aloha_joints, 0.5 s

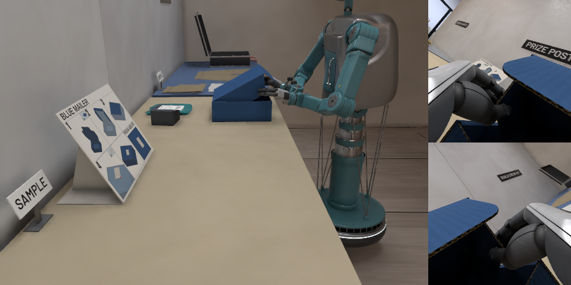R joints 33 29 -80 106 -71 -100 170, 483 -149 141, 98 21 2, 20 -93 32, 0, tips 14 41 123, 20 57 125, 5 52 123. L joints 26 26 -72 106 -76 -94 167, 483 138 141, 97 -22 2, -21 -92 -32, 0, tips 17 -41 124, 22 -56 125, 5 -51 123. Torso joints 296. Base. Camera 614 1848 503, 5 -94 -34, -100 -5 -2
[0.462, 0.446, -1.249, 1.843, -1.329, -1.632, 2.923, 0.00, 0.017, -0.041, 0.124, 0.022, -0.056, 0.125, 0.005, -0.051, 0.123, 0.582, 0.499, -1.392, 1.853, -1.236, -1.751, 2.971, 0.00, 0.014, 0.041, 0.123, 0.020, 0.057, 0.125, 0.005, 0.052, 0.123, 0.296, 0.000, 0.000, 0.000]

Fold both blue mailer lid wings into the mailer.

[0.466, 0.447, -1.251, 1.845, -1.331, -1.627, 2.914, 0.00, 0.009, -0.058, 0.116, 0.020, -0.040, 0.118, 0.005, -0.047, 0.121, 0.527, 0.490, -1.325, 1.852, -1.277, -1.693, 2.947, 0.03, 0.014, 0.039, 0.123, 0.021, 0.058, 0.125, 0.005, 0.055, 0.123, 0.295, 0.000, 0.000, 0.000]
